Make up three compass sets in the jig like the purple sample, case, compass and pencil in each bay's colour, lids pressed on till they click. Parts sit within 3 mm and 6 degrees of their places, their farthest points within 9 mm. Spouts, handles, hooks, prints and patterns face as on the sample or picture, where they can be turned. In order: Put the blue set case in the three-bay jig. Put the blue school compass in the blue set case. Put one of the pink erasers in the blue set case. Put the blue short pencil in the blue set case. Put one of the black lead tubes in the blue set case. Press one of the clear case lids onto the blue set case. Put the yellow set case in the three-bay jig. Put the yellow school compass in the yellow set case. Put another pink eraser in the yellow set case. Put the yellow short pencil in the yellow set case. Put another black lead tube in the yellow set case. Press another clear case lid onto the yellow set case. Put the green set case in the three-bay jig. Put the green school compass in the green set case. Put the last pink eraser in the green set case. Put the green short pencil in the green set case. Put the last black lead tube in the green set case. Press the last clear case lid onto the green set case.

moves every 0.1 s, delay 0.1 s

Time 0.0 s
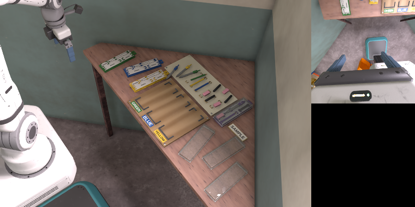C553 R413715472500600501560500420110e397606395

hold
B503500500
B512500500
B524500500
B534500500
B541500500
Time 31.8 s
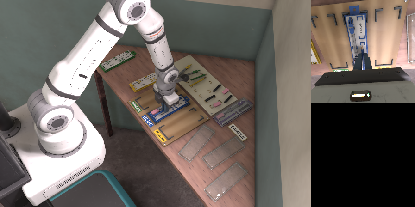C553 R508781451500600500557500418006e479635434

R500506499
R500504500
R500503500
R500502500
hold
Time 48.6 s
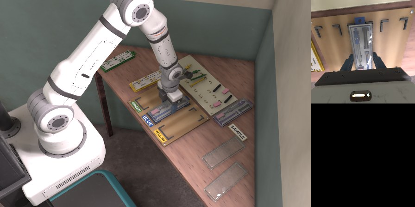C553 R512783457500600500557500418057e481640437

R500509500
R500510500
R500511500
R500512500
hold
hold
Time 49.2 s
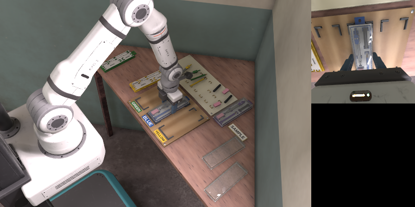C553 R512784457500600500557500418057e482640438

R500506500
R500502500500500500510
R500501500500500500508
R500500500
hold
hold
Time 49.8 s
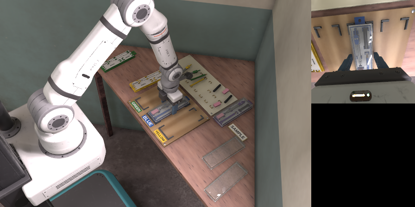C553 R512784457500600500557500418065e481640437

R500495500
R500490500
R499484500
R498481502
R494482511
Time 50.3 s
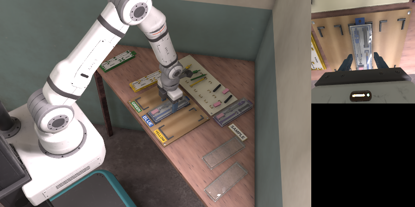C553 R512780457500600500557500418065e479637436

R489486521500501500503
R483493533
R478498543500502500500
R475500548500502500500
R475501549500502500500
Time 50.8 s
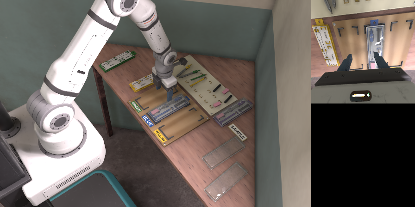C553 R505774470500600500556500417068e471634442

R475503548500502500500
R476507547
R479510540501501501500
R484513530501501501500
R491512518
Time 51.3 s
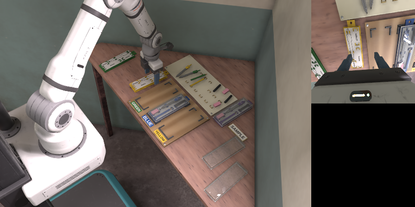C553 R493777494500600500553500415068e463639456

R495509510500501500500
R498504504
hold
R500500499
hold
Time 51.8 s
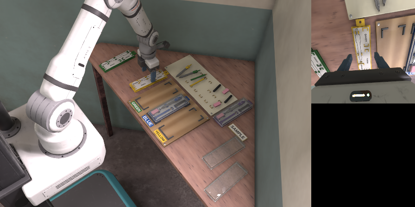C553 R490780500500600500552500415068e462643461

hold
hold
R500505500
R499511499
R499516499
R500517499500499500500
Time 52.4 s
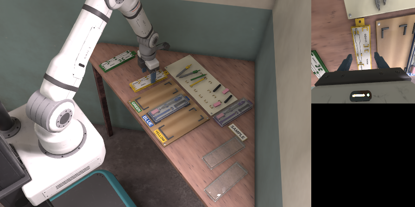C553 R490783500500600500552500415068e463644461

R500514500
R500509500
R500504500
R500501500
hold
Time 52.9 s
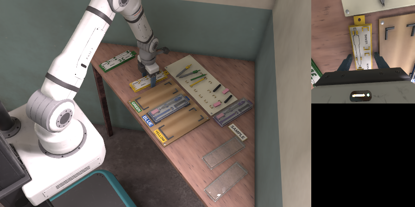C553 R490789500500600500553500415068e465648464

R500500500500500500484
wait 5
R500499500500500500494
hold
hold
hold
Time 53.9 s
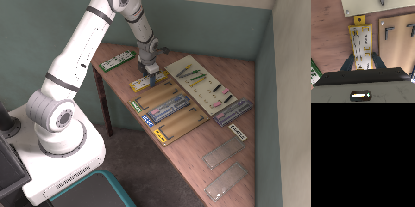C553 R490789500500600500553500415057e465648464

R500493500
R500485500
R500476498
R502472493
R508474482
R513480470
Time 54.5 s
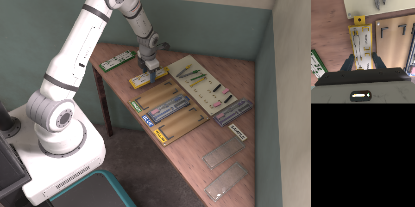C553 R490780499500600500553500415057e462642460

R518489458500499500500
R521495451
R522499447500498500500
R523500447
R523500447
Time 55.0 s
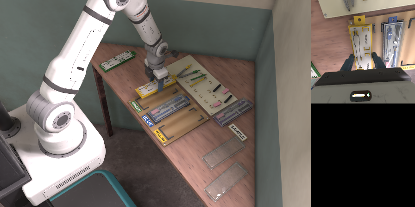C553 R500775477500600501554501416057e468634446

R522500447499499500500
R522501448
R521504450500498500500
R519506457
R515507466
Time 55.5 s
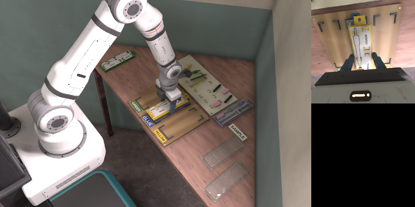C553 R512776450500600501556501417057e478633430

R509506479499499499500
R504504489
R501502496
hold
hold
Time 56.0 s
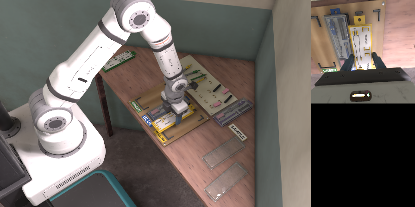C553 R516778439500600500557500418057e483634425

hold
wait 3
R509501499
R518504499
R521507498
R519510499
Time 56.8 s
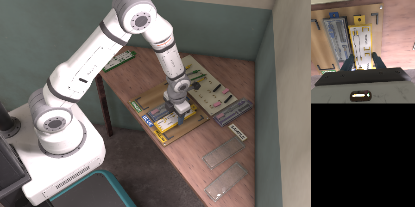C553 R520779439500600500558500418057e484636425

R512511499
R506512500
R501510500
R500507500
R500505500
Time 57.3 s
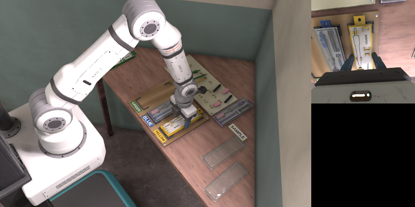C553 R525785439500600500557500418057e490641425

R500505500
hold
hold
R500501500500500500510
R500500500500500500508
hold
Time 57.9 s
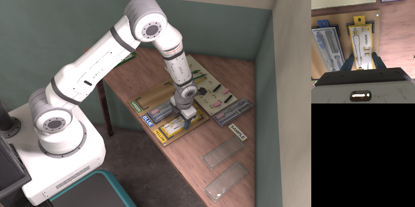C553 R525787439500600500557500418057e491643425

hold
hold
R500494500
R500487500
R500480502
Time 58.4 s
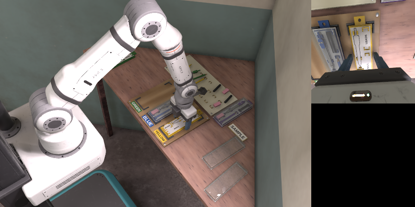C553 R525785439500600500557500418065e490642425

R500476506500499500500
R502478519500498500500
R503484532500498500460
R504492544500497501460
R505497552500496501460
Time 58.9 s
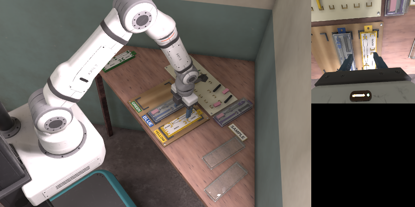C553 R526775448500600500559500419058e484636427

R505500555500495500465
R505500556500495500500
R505500556501496500500
R506500557501496500500
R505500557500495500500
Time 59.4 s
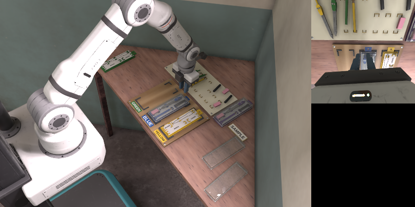C553 R529775477500600500566500424019e482643442

R505501556500495500500
R505503555501496500500
R505506553501496500500
R504509546501496499500
R503510535501497499500
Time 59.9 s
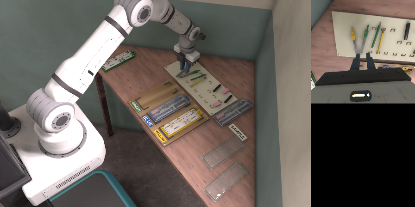C553 R531776506500600500571500430019e481656456

R502509521
R501506511500499500500
R501503505
hold
R500500500
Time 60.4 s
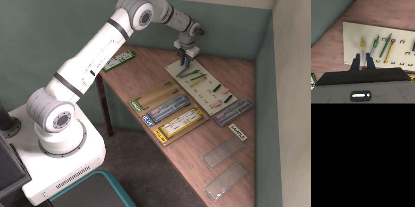C553 R532780515500600500573500432019e481664462

hold
R500500500
hold
R500501499
R500505500
R500509500
R500513500
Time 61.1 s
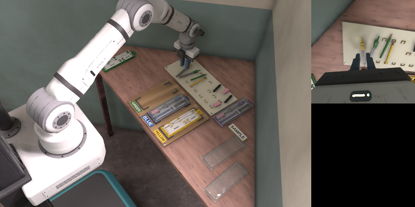C553 R532781515500600500573500432019e481665462

R500515500
R499512499
R499507500
R499503500
R500501500
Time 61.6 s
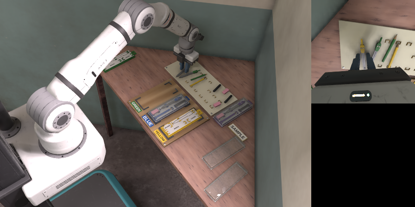C553 R532787515500600500573500432019e482669463

hold
R500500499500500500481
hold
hold
hold
hold
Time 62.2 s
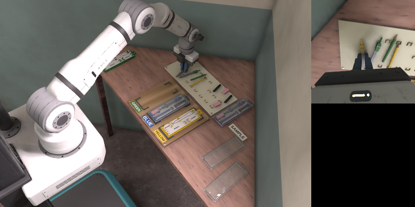C553 R532787514500600500573500432009e482669463

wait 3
R500493500
R500486500
R500478498
R500474494500501500500
R499476484500502500500
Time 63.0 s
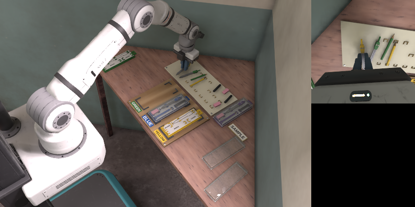C553 R532782514500600500573500432008e481666462

R498482472500503500500
R498490460500503500500
R498496452500504501500
R498499448500504501500
R498500447500505500500
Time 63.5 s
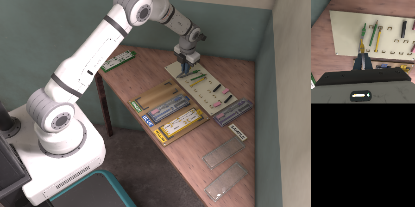C553 R531775498500600500570500428008e481652453

R497500447499505500500
R497499447499505500500
R498499447499504500500
R498500447500504500500
R497502449500504500500
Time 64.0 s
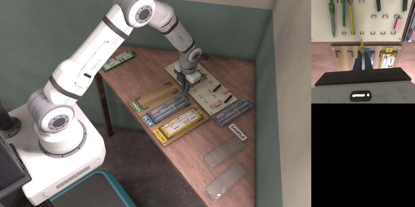C553 R530775471500600500563500423008e483643439

R497505452500505500500
R498508460499504500500
R499510468499503500500
R499510480
R499507490
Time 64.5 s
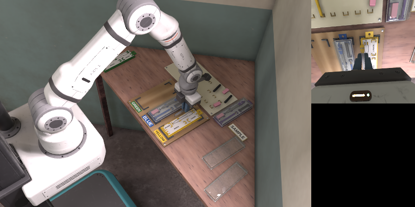C553 R529778448500600500558500418008e486639428

R499504497
R500501499
hold
hold
hold
hold
